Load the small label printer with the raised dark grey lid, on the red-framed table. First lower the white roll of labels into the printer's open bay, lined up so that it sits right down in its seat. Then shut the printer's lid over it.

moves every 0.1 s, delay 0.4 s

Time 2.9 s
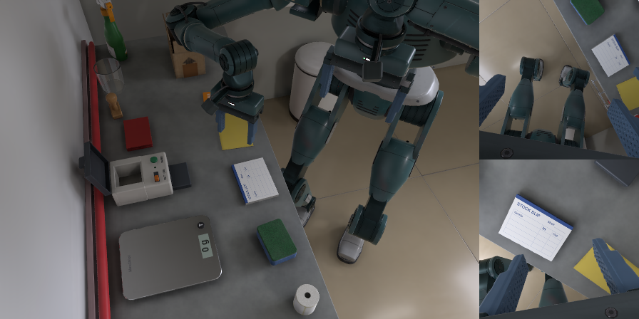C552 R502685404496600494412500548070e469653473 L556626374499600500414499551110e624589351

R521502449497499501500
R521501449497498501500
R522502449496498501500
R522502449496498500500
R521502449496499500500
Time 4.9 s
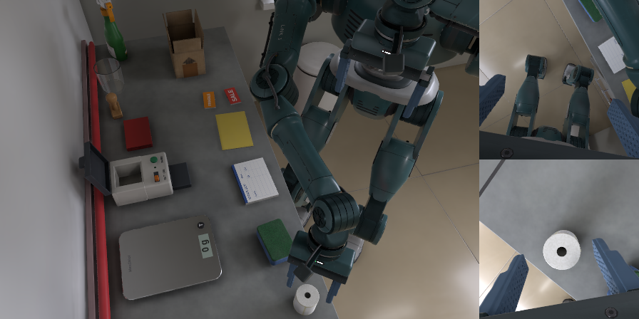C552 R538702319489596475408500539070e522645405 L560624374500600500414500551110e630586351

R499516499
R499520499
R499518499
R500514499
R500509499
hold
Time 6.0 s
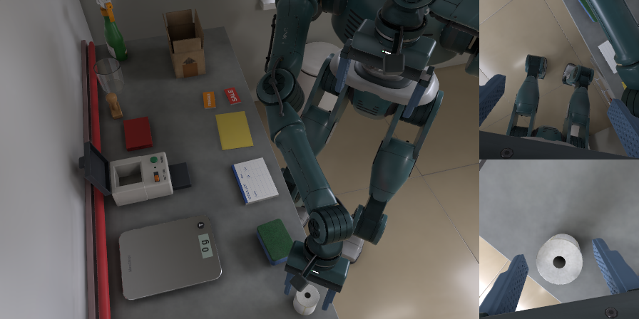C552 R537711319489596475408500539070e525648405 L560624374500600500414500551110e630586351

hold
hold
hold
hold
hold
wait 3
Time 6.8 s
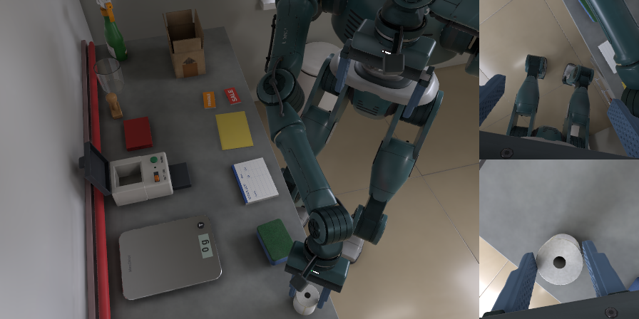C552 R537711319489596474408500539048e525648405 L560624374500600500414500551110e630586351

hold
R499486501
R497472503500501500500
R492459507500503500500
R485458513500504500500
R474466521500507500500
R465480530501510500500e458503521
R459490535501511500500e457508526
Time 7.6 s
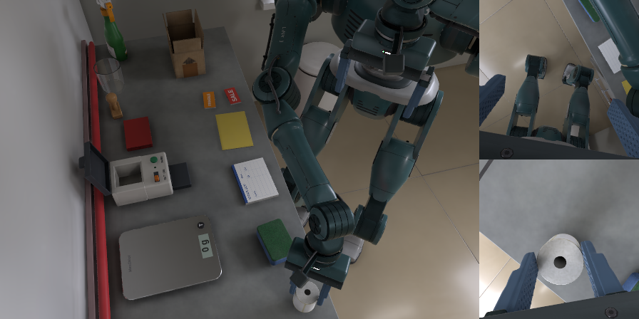C552 R537706319489596474408500540047e522647405 L560624374500600500414500551110e630586351

R458496536501511499500e460509529
R457498536501512499500
R457498536500512500500
R457499536500512500500
R458498536501512500500
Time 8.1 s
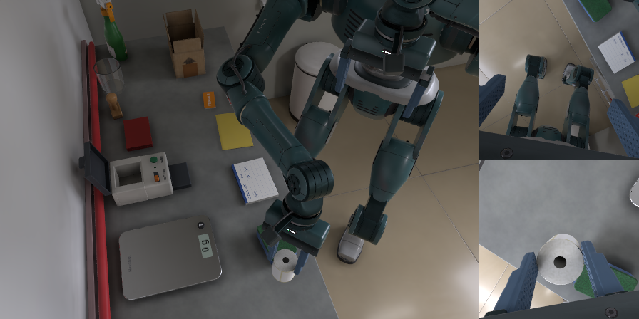C552 R523692331485596476414500552047e502645413 L560624374500600500414500551110e630586351

R458497536501512500500
R458497535500511500500
R457498536500511500500e478502537
R458498536501512500500
R459498536501512500500
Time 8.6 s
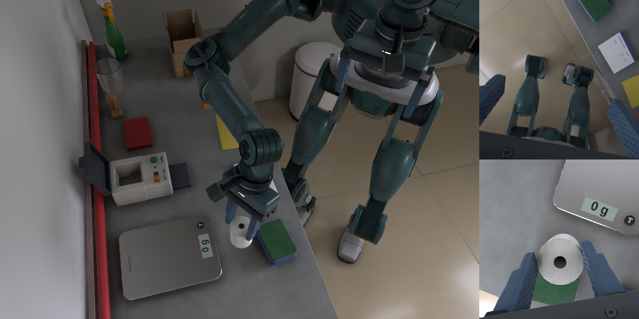C552 R501691350481596480427500569047e484647430 L560624374500600500414500551110e630586351

R458497535500511500500
R458498535500511500500
R459499535500512500500
R459500535501512500500
R458500536501511500500
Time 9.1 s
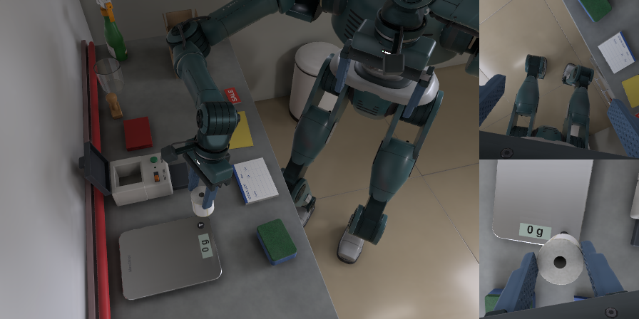C552 R479689368478596484443500582047e472647449 L560624374500600500414500551110e630586351

R459501535500511500500
R461503534500511501500
R468502527500509501500
R477501520500506500500
R489500510500503500500
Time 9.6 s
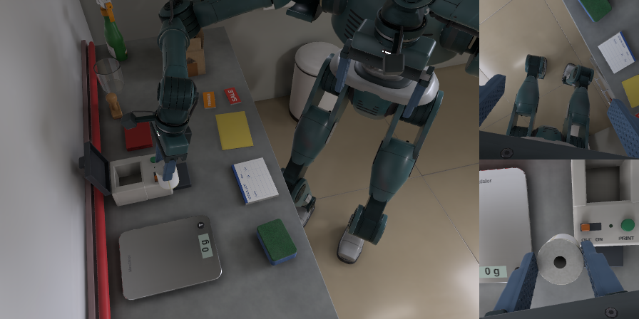C552 R457689387475596490461500592047e466644467 L560624374500600500414500551110e630586351

R496500503
R500500500
hold
R499500499
R488501497
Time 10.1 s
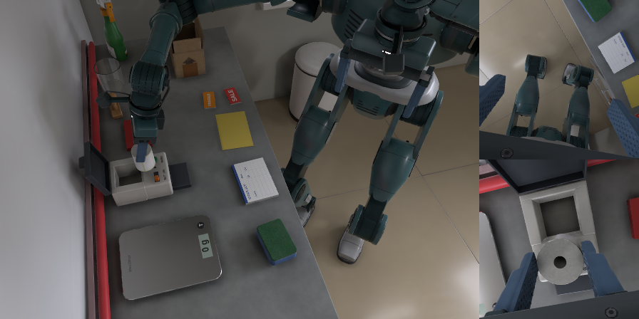C552 R443690399473596493474500597047e465641478 L560624374500600500414500551110e630586351

R477502494
R472508493500501500500
R474515494
R484523496
R494529498
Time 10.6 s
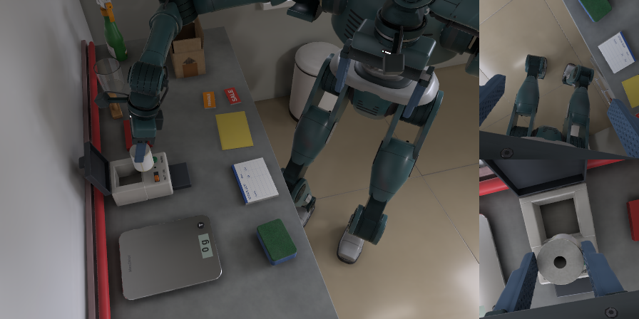C552 R441690399473596493474500597047e465641477 L560624374500600500414500551110e630586351

R500530500
R500526500
R500519500
R500512500
R500506500
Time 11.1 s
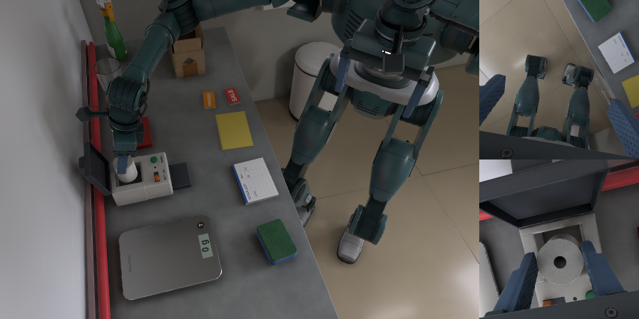C552 R431699396473596493475500597047e466644472 L560624374500600500414500551110e630586351

hold
hold
R500501500499500500510
R500501500499500500509
hold
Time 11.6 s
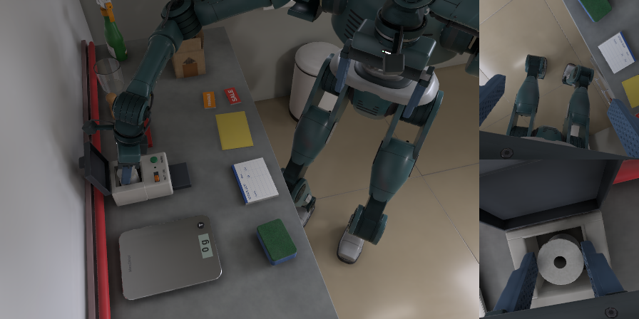C552 R431708396473596493475500597047e467647471 L560624374500600500414500551110e630586351

hold
R500500501500500499540
R499494501500500499540
R498486501500500500540
R497479499500500501540
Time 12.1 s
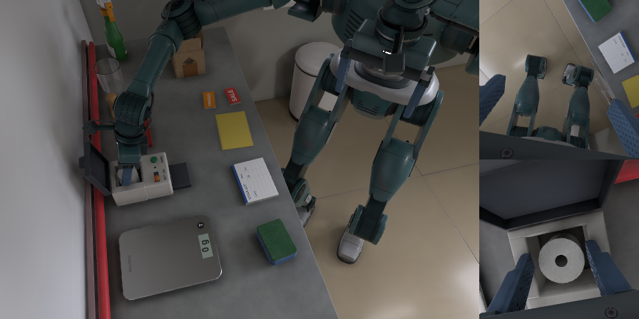C552 R431708396473596493475500597056e467647471 L560624374500600500414500551110e630586351

R496478499
R495481499
R495485500
R497492499
hold
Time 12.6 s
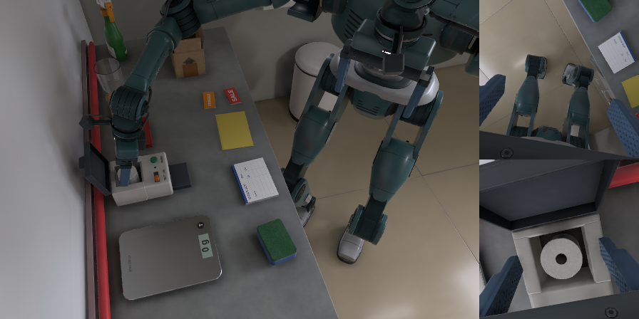C552 R430703396473596493475500597087e466645472 L560624374500600500414500551110e630586351

R500500500
hold
R499499500
R490496497500500501500
R481492494499499502500
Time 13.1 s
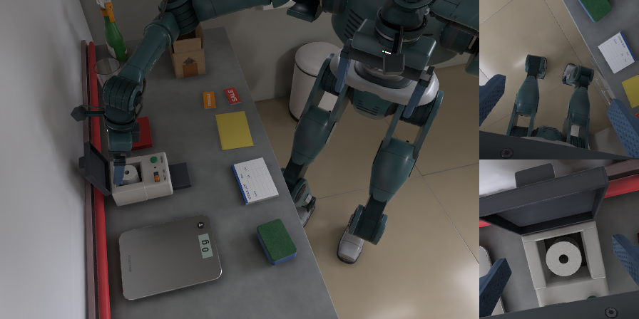C552 R428697396473596493475500597109e466643471 L560624374500600500414500551110e630586351

R474488493499499503500
R471487493499500504500
R474489493499500504500
R479492495499499503500
R488495497
R495497499500500501500
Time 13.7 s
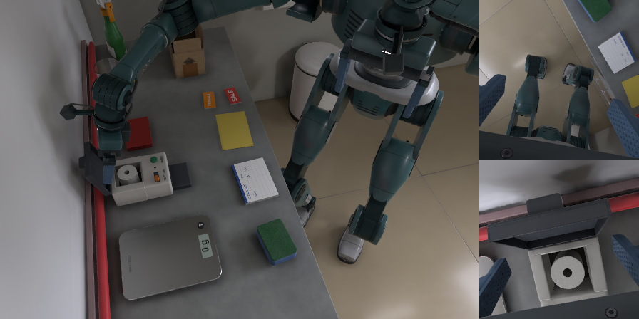C552 R422694394471595492474500597109e466642468 L560624374500600500414500551110e630586351

hold
hold
R500501500500500500491
hold
hold
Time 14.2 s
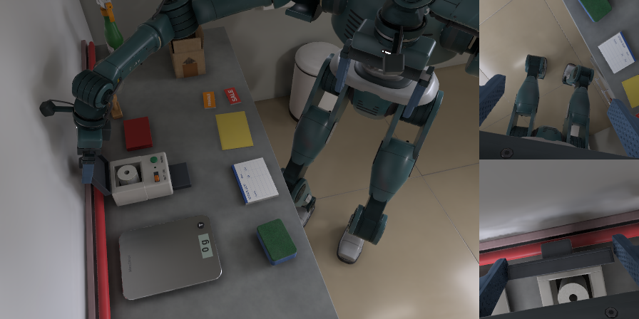C552 R413690392467594491473500596109e466640463 L560624374500600500414500551110e630586351

hold
R501500501
R506499502500500499500
R512498504501500497500
R519498506501500494500
R525499507501501492500
